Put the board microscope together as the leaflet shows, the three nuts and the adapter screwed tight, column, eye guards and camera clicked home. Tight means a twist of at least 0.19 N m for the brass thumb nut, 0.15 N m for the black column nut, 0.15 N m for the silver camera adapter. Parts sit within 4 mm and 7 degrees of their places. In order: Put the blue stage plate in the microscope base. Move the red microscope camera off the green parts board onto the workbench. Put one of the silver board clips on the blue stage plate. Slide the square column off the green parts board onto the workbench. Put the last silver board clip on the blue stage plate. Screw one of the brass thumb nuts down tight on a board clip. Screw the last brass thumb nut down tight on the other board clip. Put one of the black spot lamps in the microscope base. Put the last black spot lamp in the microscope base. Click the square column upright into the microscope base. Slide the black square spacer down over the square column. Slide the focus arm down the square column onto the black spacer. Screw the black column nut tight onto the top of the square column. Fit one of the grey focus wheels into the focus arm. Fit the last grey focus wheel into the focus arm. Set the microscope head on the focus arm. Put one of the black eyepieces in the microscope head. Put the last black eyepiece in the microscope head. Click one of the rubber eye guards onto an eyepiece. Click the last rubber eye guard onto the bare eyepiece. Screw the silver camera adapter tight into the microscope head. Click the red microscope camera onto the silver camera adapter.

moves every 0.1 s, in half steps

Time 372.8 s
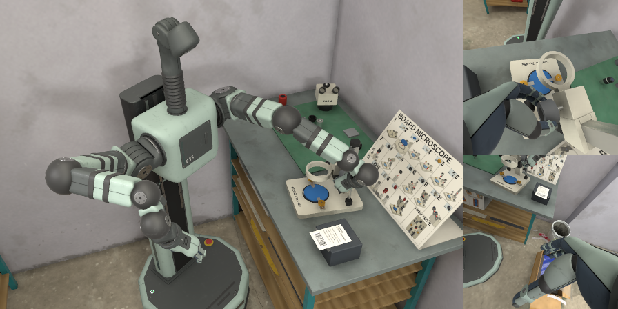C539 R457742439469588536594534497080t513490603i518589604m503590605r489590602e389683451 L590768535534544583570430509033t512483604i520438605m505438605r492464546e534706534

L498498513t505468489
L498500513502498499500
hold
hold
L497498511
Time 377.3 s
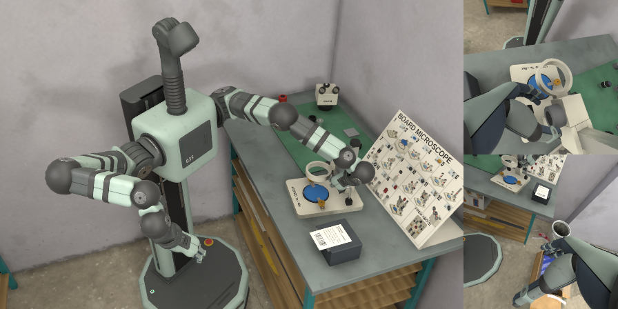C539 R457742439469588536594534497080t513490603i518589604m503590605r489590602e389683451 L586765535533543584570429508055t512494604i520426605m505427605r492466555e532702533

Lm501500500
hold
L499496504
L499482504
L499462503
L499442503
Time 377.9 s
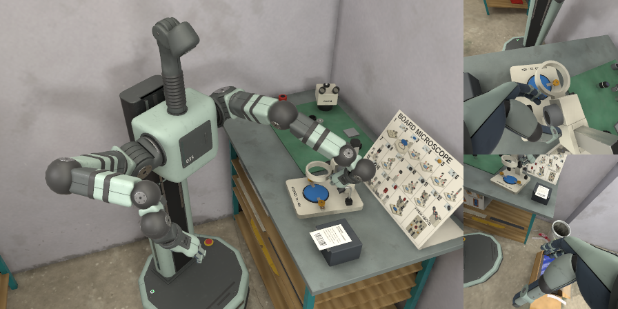C539 R457742439469588536594534497080t513490603i518589604m503590605r489590602e389683451 L586761535533543584570429508054t512494604i520428605m506428605r492466555e531700534

L499428504
L499424504
L499426503
L499442503e494488500
L499460504
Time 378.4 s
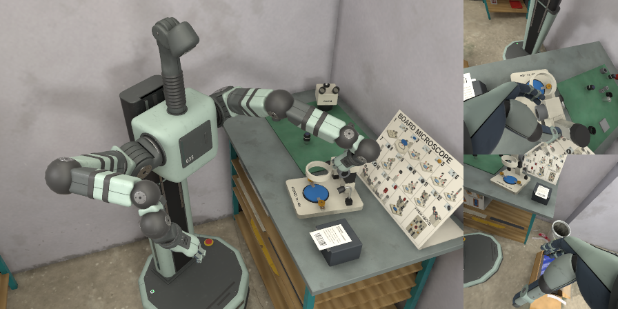C539 R457742439469588536594534497080t513490603i518589604m503590605r489590602e389683451 L586743535533543584570429509054t512494604i520428605m506428605r492466555e528691535

L501480504
hold
L499500504
hold
B500500501
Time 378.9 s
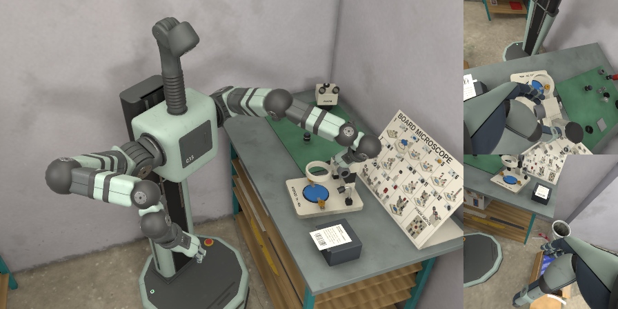C539 R457742439469588536594534497080t513490603i518589604m503590605r489590602e389683451 L586740535533543584570429508054t512494604i520428605m506428605r492466555e528691535

B499501507
L499500503 B497503520
B494506535
B492508548
B490510558
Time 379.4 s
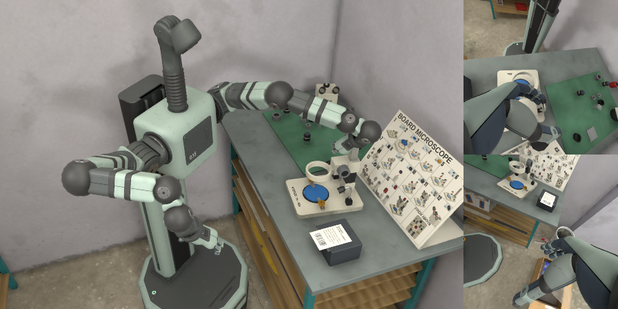C539 R468743444466588533594534506080t513490603i518589604m503590605r489590602e400683450 L588740552525543587569429515054t512494604i520428605m506428605r492466555e529691548

B489511566
B488511571
B488511572
B488511570
B489510566
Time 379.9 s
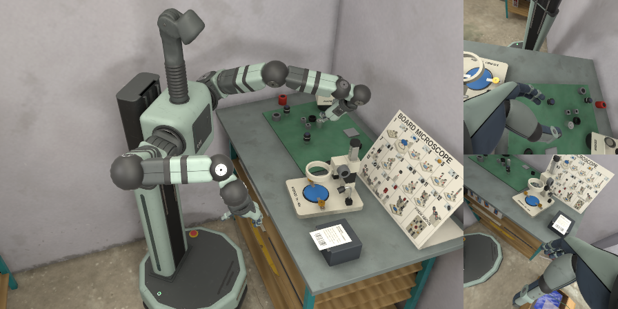C539 R498742468458588521588535532080t513490603i518589604m503590605r489590602e428683453 L582740605499543590562429534054t512494604i520428605m506428605r492466555e528691580

B490509559
B492508548
B494506535
B497503521
hold
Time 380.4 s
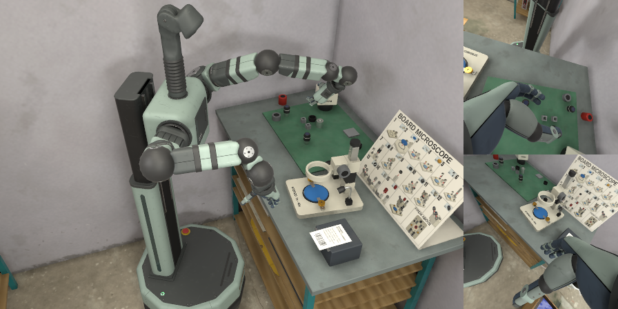C539 R510742482455588515583535544080t513490603i518589604m503590605r489590602e445683458 L574740630486543589556429543054t512494604i520428605m506428605r492466555e523691600

hold
hold
hold
hold
L489512518491500499500
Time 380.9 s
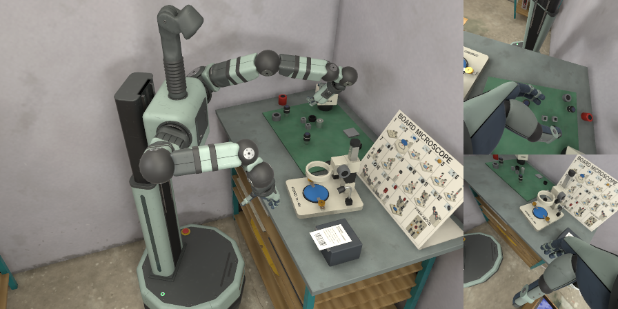C539 R510742481455588515583534544080t513490603i518589604m503590605r489590602e445683458 L574741629487543589557429543054t512494604i520428605m506428605r492466555e523691600

L477526533480500496500
L463544554467498494500
L451560570456498493500
L442570582449498491500
L439576585444498489500
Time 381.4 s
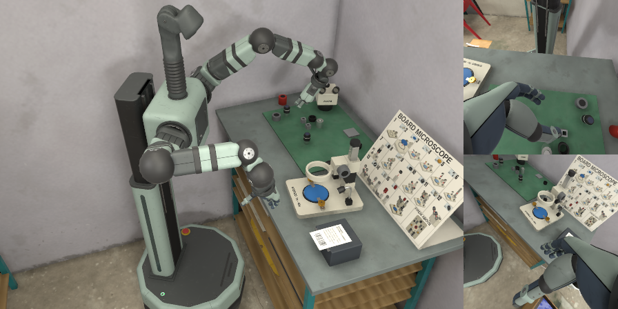C539 R510742481455588515583534544080t513490603i518589604m503590605r489590602e445683458 L562757646489574567552447567054t512494604i520428605m506428605r492466555e519677617

L440578587442498489500
L440578587443498491500
L441578584444498490500
L442576582446498490500
L447568576451498491500
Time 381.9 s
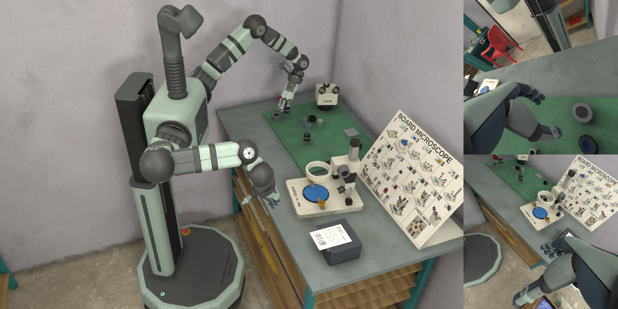C539 R510742482455588515583534544080t513490603i518589604m503590605r489590602e445683458 L547779666497598520547484587054t512494604i520428605m506428605r492466555e514680653

L454560567458498493500
L465544549471498495500
L476528531482498495500
L487512512491500497500
hold
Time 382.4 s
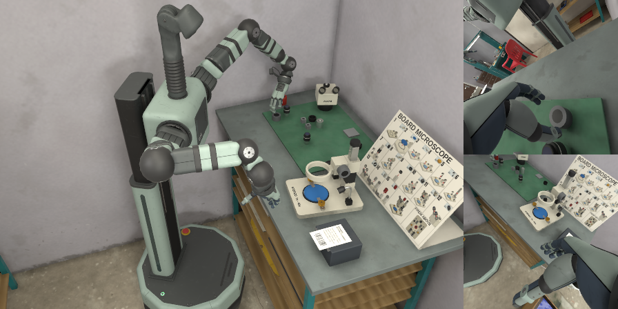C539 R510742482455588515583535544080t513490603i518589604m503590605r489590602e445683458 L540788675501600499546500589054t512494604i520428605m506428605r492466555e509692672

hold
hold
L498498501
hold
L499498498
hold
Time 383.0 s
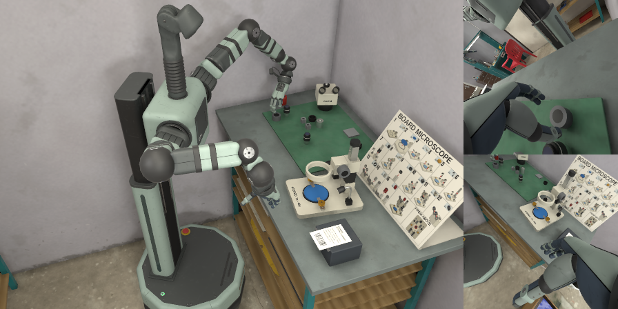C539 R510742482455588515583535544080t513490603i518589604m503590605r489590602e445683458 L541788675501600500546500589054t512494604i520428605m506428605r492466555e509692672

L499498498
hold
hold
L497512499
L497526499
L498538501
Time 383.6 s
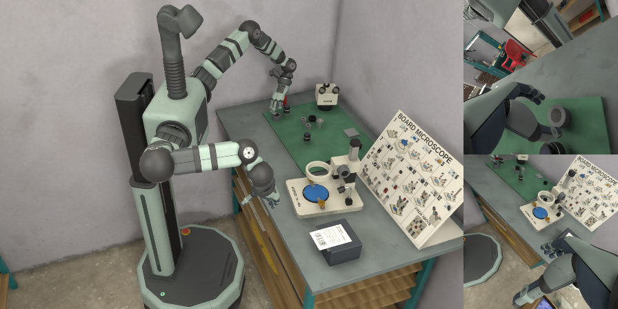C539 R510742482455588515583534544080t513490603i518589604m503590605r489590602e445683458 L541791675501600500546500589054t512494604i520428605m506428605r492466555e510694672

L498542501499500503500
L497536499
L497526499
L497512499501500497500
hold
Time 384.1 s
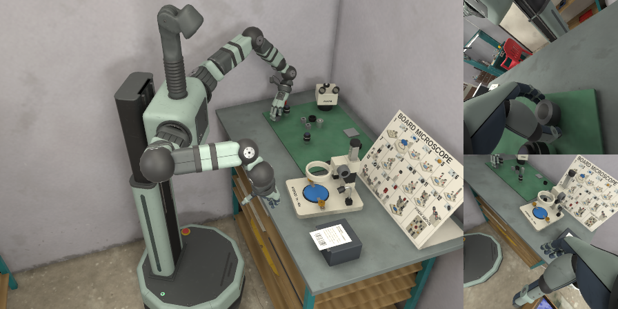C539 R510742482455588515583535544080t513490603i518589604m503590605r489590602e445683458 L541800675500600499546501589054t512494604i520428605m506428605r492466555e512701673

L497498499
hold
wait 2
Lt500496500i500504500m500504500
Lt500495500i500505500m500505500
Lt500495500i500505500m500505500
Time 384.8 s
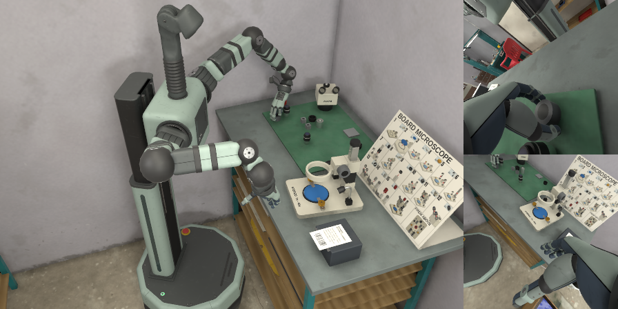C539 R510742482455588515583535544080t513490603i518589604m503590605r489590602e445683458 L541800675500600500546500589046t512491604i520432605m506431605r492466555e512701673

Lt500495500i500505500m500505500
Lt500496500i500505500m500505500
Lt500496500i500505500m500505500
Lt500496500i500505500m500505500
Lt500496500i500505500m500506500
Lt500494499i500502500m500503499
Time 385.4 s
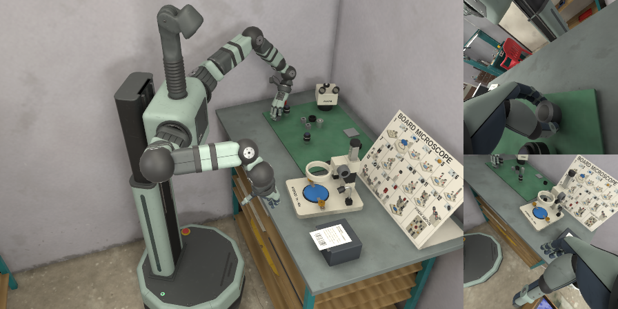C539 R510742482455588515583535544080t513490603i518589604m503590605r489590602e445683458 L541799675500600500546500589035t512487605i520439605m506438606r492466555e512701673

Lt501482496i499507498m499508497r500500498
L498492501t503470491i498513497m499513495
L498480501t503468490i498515496m499515494r500500497
L497470499t503468489i498517496m500517494
L497470499r500500498
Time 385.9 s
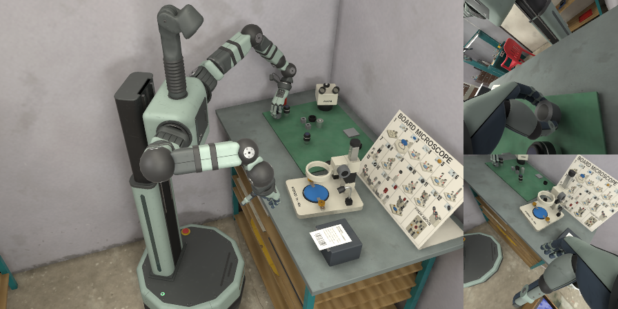C539 R510742482455588515583535544080t513490603i518589604m503590605r489590602e445683458 L541795675500600500546500589032t513484604i520439605m505439605r492466552e511698672

L497478499r500500498
L498488501r500500498
hold
Lr500500498
L497500499
L498496488497496505500
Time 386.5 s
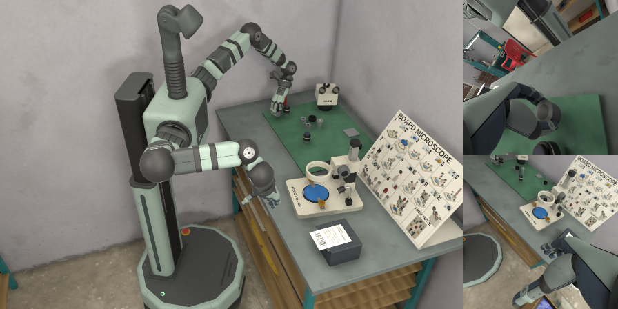C539 R510742482455588515583535544080t513490603i518589604m503590605r489590602e445683458 L541793675500600500546500589032t513484604i520439606m506438605r492466549e511696672

L500492468491488511500r500499499
L501486439484476522500
L506480408475464533500
L510476386469454541500r500499499
L513474378465450547500
